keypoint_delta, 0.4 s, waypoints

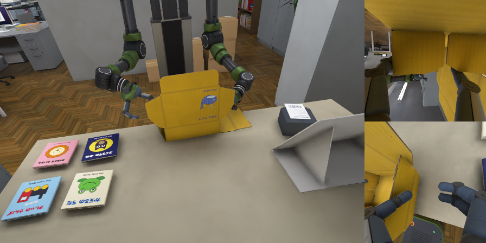R -208 480 692, 43 74 -52, -90 27 -35, 46, tips 0 -32 129, 12 31 130, -12 31 131. L 91 528 788, -92 31 -22, 21 -7 -97, 126, tips 0 64 149, 12 -62 149, -12 -102 130. Base. Camera 595, -5 61 79, 100 8 0

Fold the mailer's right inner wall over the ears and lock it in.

R557499477487507494493501500t500501500i500500500m500500500 L500504499497504514502497490t500498501i500504501m500498499 B500500500
